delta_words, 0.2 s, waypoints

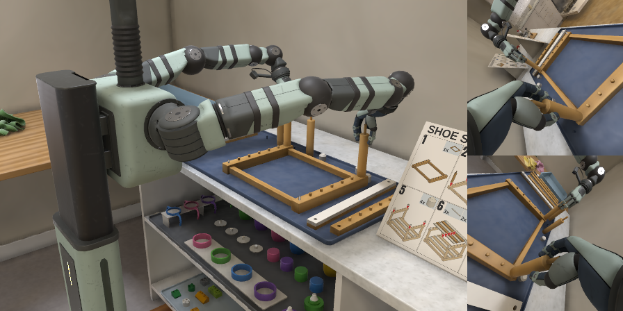R 364 478 1282, 0 100 -1, -44 1 90, 29, tips 13 18 104, 20 60 106, 5 61 105, -8 34 55. L 173 477 1550, 1 100 1, -58 0 81, 20, tips 15 -24 104, 20 -58 105, 5 -56 105, -8 -34 51. Base. Camera 634, -1 38 93, 100 2 0

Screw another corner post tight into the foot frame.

R left 1 tipaway 0 close 1t500500500i500500500m500500500r500500500 L left 1 ccw 1 open 1t499500500i500500500m500499500r500500501 B500500500
